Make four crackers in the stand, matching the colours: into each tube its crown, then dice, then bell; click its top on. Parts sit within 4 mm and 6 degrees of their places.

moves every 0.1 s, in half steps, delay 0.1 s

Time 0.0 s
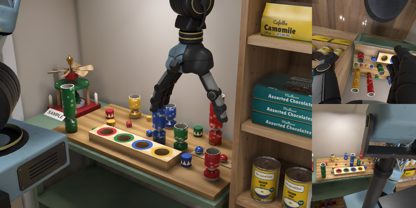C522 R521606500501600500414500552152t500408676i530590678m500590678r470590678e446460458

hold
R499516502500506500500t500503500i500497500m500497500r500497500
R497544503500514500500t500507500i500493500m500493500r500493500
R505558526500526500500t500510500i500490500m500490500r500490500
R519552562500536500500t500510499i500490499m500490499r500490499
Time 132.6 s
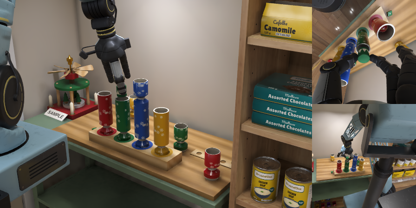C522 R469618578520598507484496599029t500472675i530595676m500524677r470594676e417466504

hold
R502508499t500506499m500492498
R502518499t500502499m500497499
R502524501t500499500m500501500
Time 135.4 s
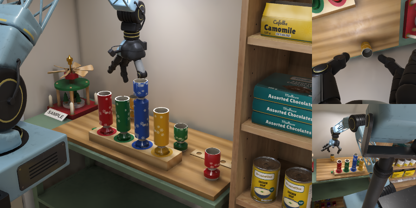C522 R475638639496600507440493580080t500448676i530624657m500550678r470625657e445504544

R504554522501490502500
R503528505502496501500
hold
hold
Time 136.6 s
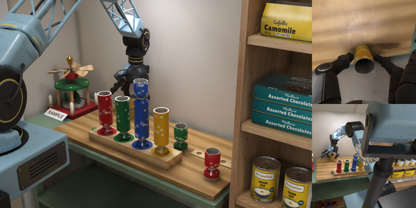C522 R476662642495600507437491577048t500463676i530624657m500534678r470625657e450520553

R501518498t500512500m500488500e503510505
Rt500503499m500496499r500499501e499504502
Rt500504499i500497502m500493498r500495504
Ri500495504r500493506
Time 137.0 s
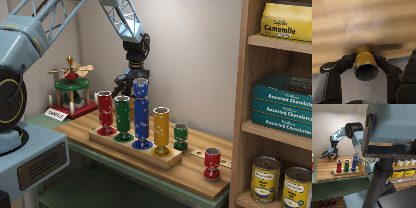C522 R476664642495600507437491577032t500471676i530623658m500525678r470623658e450522554

Rt500505499i500495504m500494499r500493506
Ri500492506r500494505
Rt500506499i500492506m500493498r500492506
Rt500506499i500492506m500491498r500493505
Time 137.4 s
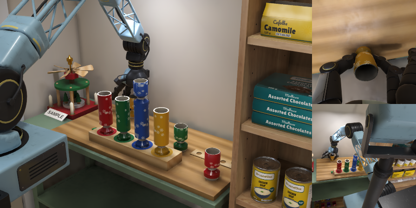C522 R476664642495600507437491577030t500472675i530616664m500525678r470616664e450522554

R500500500t500507498i500492505m500490497r500493505
R500496500t500508498i500492505m500488497r500493504
R500472500t500509498i500493504m500487496r500493504
R502444494t500509497i500492505m500486495r500493504
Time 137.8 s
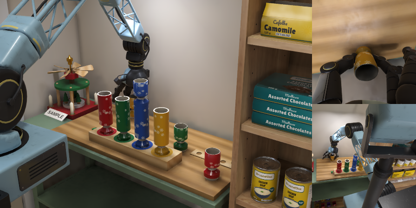C522 R476662642495600507437491577028t500473676i530606671m500524678r470606671e449521553

R509418469500506500500t500509497i500492504m500485495r500492504
R518410441500514500500
R525406422500518500500i500495502r500494503
R528408412499518502500
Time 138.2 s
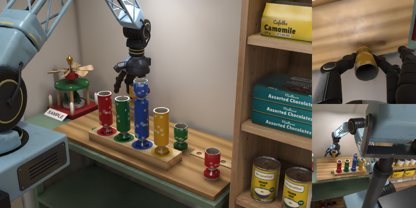C522 R479645632496600508443491582028t500473675i530598675m500524678r470598675e448504542

R529412410498520501500i500497501r500497502
R527412408498522501500
R525412409498522501500
R527410410498522501500e477426424
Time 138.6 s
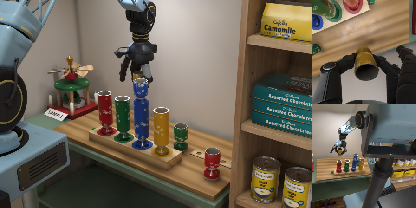C522 R484629616496600509454490588028t500473675i530595676m500524678r470596676e447491530

R529412409498522499500
R529412410498524499500
R529414409498524501500
R530414407498524501500
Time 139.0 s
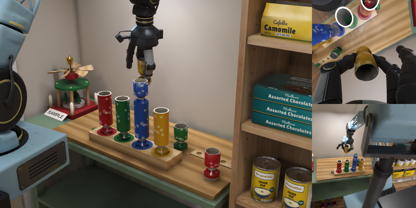C522 R490609595498600509471490595028t500473675i530595676m500524678r470595676e441473509

R530418405498524501500
R529424400498524501500
R534438393498522499500
R533456389498522499500
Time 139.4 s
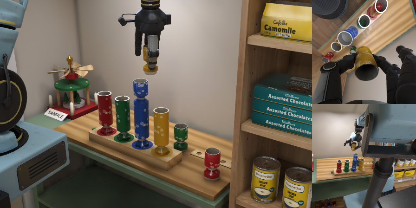C522 R495595577499600510486490598028t500473675i530595676m500524678r470595677e436466496

R532496391498522501500
R531540403498520501500
R525584430498520501500
R512604458498518499500
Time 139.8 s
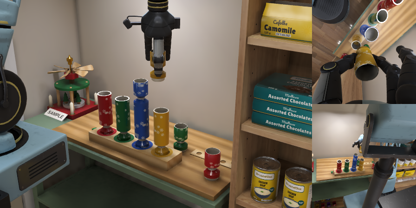C522 R501597556500600510501490600028t500473675i530595676m500524678r470595677e434461484

R504598480498514499500
R502574492498508499500
R501540498501504498500
R499514498501502498500
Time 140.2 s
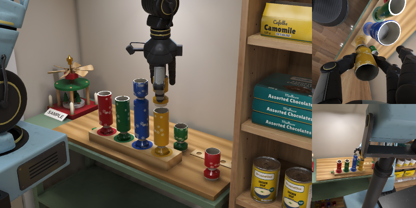C522 R503616552500600509510491599028t500473675i530595676m500524678r470595677e441465492

hold
hold
R502506499498500501500
R503514497497500503500
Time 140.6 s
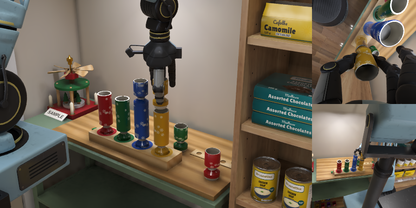C522 R503616551501600508510492599028t500473675i530595676m500524678r470595677e441465492

R503520497
R501520496
R501512498
R500504500
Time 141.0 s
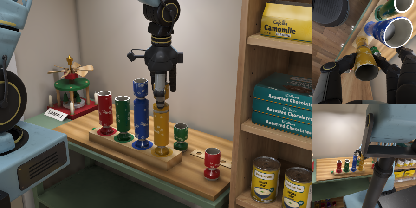C522 R503620551500600507510493599028t500473675i530595676m500524678r470595677e443467494

R500500500
hold
hold
R500500500
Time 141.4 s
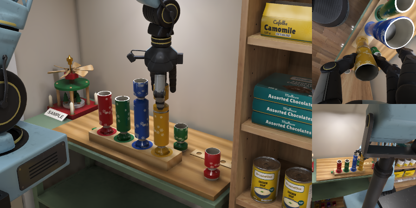C522 R503620551500600508510493599028t500473675i530595676m500524678r470595677e443467494

R500504500
R500508500
R500512500
R500512500
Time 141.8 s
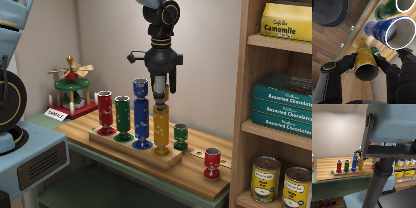C522 R503621551500600508510493599028t500473675i530595676m500524678r470595677e444467495

R498514499
R498520499
R498522499
R498522499t500506499i500501500m500490498r500501499
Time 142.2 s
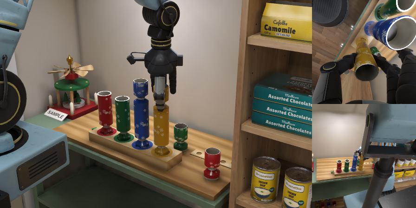C522 R503621551500600508510492599028t500474675i530595676m500525677r470595677e444467495

Rt500504500i500506497m500493499r500506497
Ri500510495r500510495
R498522499i500511495r500510494
Ri500508496r500508495
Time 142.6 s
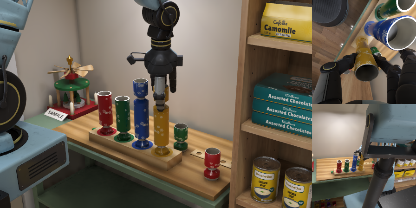C522 R503621551500600508510492599028t500474675i530604672m500525677r470604672e444467495

R498512499t500498500i500507496m500498500r500508495
R500500500t500486501i500512492m500512501r500512492
R500496500t500476501i500515489m500523501r500516489
Rt500475501i500513490m500524501r500513490
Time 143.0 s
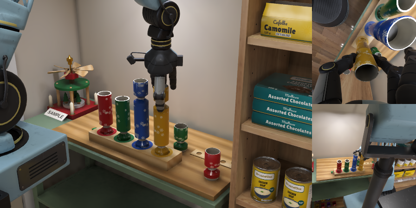C522 R503621551500600508510492599049t500463676i530617663m500535678r470617663e444467495

Rt500484500
hold
Ri500501499
hold
hold
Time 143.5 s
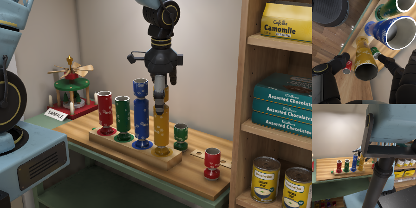C522 R503621551500600508510493599079t500448676i530623658m500550678r470624657e444467495

hold
Ri500502498
R500498500
R500478500
R502456499
R524468484500508500500e489494488
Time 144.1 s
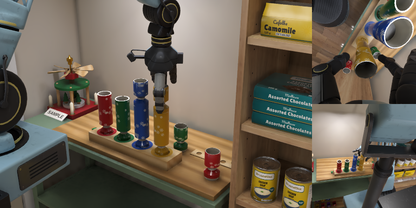C522 R503616551500600508510492599080t500448676i530623659m500550678r470624657e442466492

R554508464500518500500
R577548452500530500500
R585566446500538500500
R585572444501542498500
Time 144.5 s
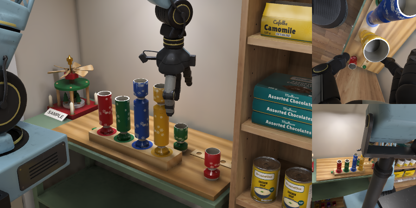C522 R514621544501600508525492596080t500448676i530623659m500550678r470624657e446468494

R585576444501544498500
R585576444501544498500
R583574445501542496500
R570562454501532496500
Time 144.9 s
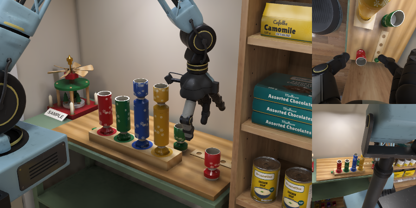C522 R534638531504600507556492582080t500448676i530623659m500550678r470624657e464479501

R552548465501522498500
R531526480501512498500
hold
hold
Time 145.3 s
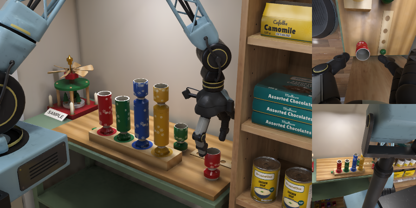C522 R542645526505600507565491576080t500448676i530623659m500550678r470624657e472484502

hold
R500522500t500501500i500502498m500499500
R500546500t500505500m500495500
R500566500t500508500m500492500
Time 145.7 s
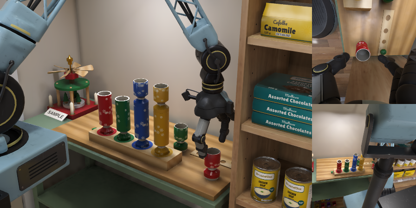C522 R542649526506600507565491576078t500449676i530622659m500549678r470624657e474486503

R500570500t500511500m500490500
R498562499t500512500m500489500
R500550500t500512500m500488500
R500532500t500512500m500488500
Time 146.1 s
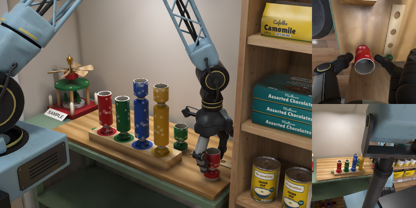C522 R542661526505600507565491576056t500459676i530622660m500539678r470624657e481492505

R500518500t500512500m500488500
Rt500505500m500497500
Rt500504499i500502498m500494498r500498501
Rt500504499i500499501m500493498r500495504
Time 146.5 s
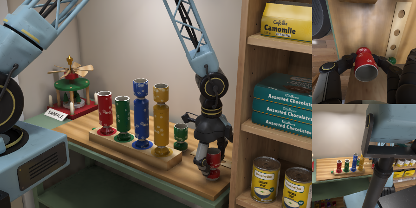C522 R542664526506600507565491576035t500470676i530622660m500528678r470624657e484495505

Rt500505499i500497502m500491498r500493506
Rt500506499i500496503m500492498r500493506
Rt500507498i500495504m500491497r500492506
Rt500507498i500492506m500489497r500492506
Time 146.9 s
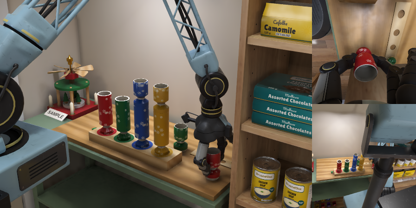C522 R542664526506600507565491576031t500471676i530618663m500525677r470617664e484495505

Rt500508498i500492506m500488497r500492505
R500496500t500508498i500493505m500487496r500492505
R500472500t500509498i500494504m500486496r500492505e477484506
R498442501i500495503r500492505e458466502
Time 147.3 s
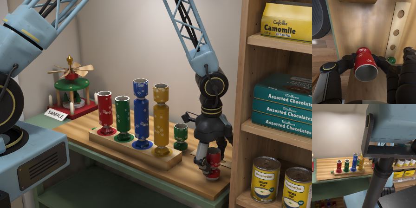C522 R542662526506600507565491576029t500472675i530609670m500525678r470606671e482494505

R495406503500502500500i500496502r500493504e436446491
R494384505i500496502e424436482
R489372507498502499500i500496502r500497501e415432477
R484372512i500495503r500497501e414436474
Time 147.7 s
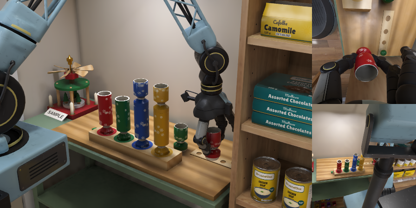C522 R541644527506600507565490575029t500472676i530604672m500525678r470599675e472485503

R476374518498502501500e414442473
R470376523499502502500i500496502r500497501e415446469
R460380530
R449386537499502502500
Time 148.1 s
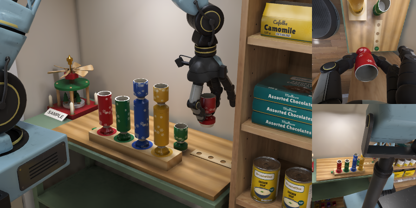C522 R535618530506600507566490574029t500472676i530598675m500525678r470596676e454472497

R438396548498504501500
R427410556i500499500
R415428562
R407444568500502500500i500498500
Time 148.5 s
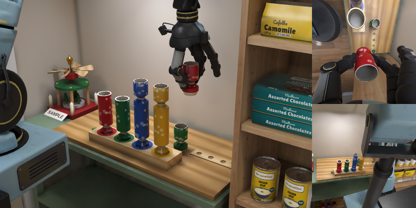C522 R519596542506600507568491573029t500472676i530597676m500525678r470595676e434462487

R401462573
R398476576
R396490576499502502500
R396500578
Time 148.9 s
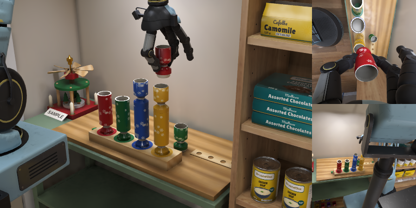C522 R499590557506600506569491572029t500472676i530595676m500525678r470595676e425460485

R396506578500502500500
R396508578500502500500
R394510575
R396516576
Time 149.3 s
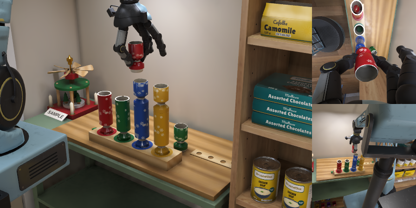C522 R477592573507600506570491571029t500472676i530595676m500525678r470595676e419460488

R399530572502502501500
R404548570
R420572558
R438588546e480532573
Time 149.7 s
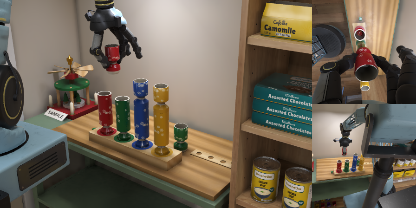C522 R458601588507600506571491570029t500472676i530595676m500525678r470595676e415464499

R463586527501502502500
R482570511
R498540501
hold
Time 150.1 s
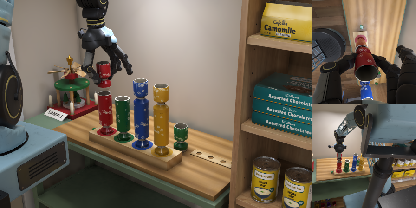C522 R452616592506600506571492569029t500472676i530595676m500525678r470595676e413469510

hold
hold
hold
hold
